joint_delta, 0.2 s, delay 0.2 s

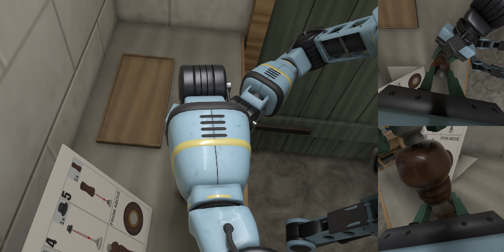R joints 42 42 -53 112 -140 30 1, 460 -75 55, 51 69 -51, 80 -59 0, 46. L joints 104 -1 -88 81 -97 90 -23, 456 -81 182, 0 -1 -100, -97 24 0, 31. Torso joints 451. Base. Camera 462 279 766, 2 -60 -80, -99 -9 5

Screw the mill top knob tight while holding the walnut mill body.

R500500500499501500500490 L487500516498486513985500 B500500500
